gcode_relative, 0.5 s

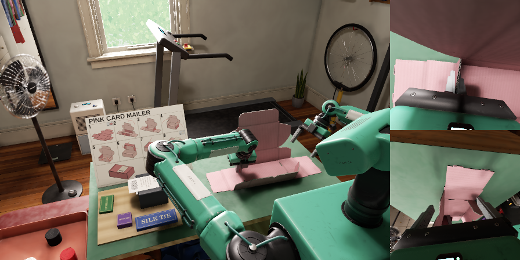R 602 -292 82, -6 55 -83, -97 -23 -9, 107. L 619 13 17, 30 -3 -95, -11 -99 0, 2. Base. Camera -248 456 844, 81 -23 -54, -28 -96 -2

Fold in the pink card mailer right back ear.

T1 G91 G1 X-33.6 Y34.4 Z-35.1 A-1.9 B-5.0 C-3.4 S107.5
T2 G91 G1 X-0.4 Y-0.3 Z0.3 A0.0 B0.0 C0.0 S0.4
M100 (base) 0.1 -0.2 -0.1
